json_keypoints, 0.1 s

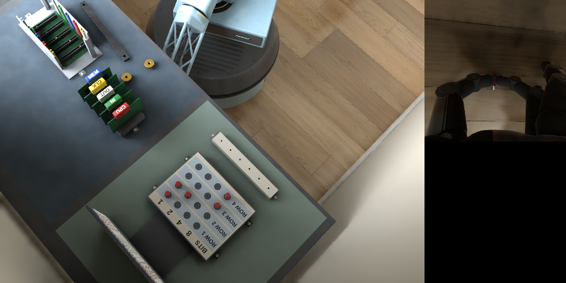R 932 -37 18, -1 -4 -100, -47 -88 4, 4, tips 0 -16 158, 30 100 173, 0 11 160, -30 102 173. Base. Camera 997 209 1783, -31 -4 -95, -28 96 4
{"arm": {"points": [933.6, -32.5, 138.4, 938.1, -26.4, 18.0, 926.6, -47.7, 19.0], "thumb": [0.0, -16.3, 157.8], "index": [30.3, 100.3, 173.0], "middle": [0.0, 11.3, 159.9], "ring": [-30.3, 101.9, 173.1]}, "base": [0.0, 0.0, 0.000]}

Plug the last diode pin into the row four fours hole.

{"arm": {"points": [933.6, -32.8, 157.3, 937.1, -27.9, 37.0, 927.6, -45.5, 37.7], "thumb": [0.0, -14.3, 156.6], "index": [30.3, 99.7, 173.3], "middle": [0.0, 6.7, 157.7], "ring": [-30.3, 100.7, 173.7]}, "base": [0.1, 0.0, 0.000]}
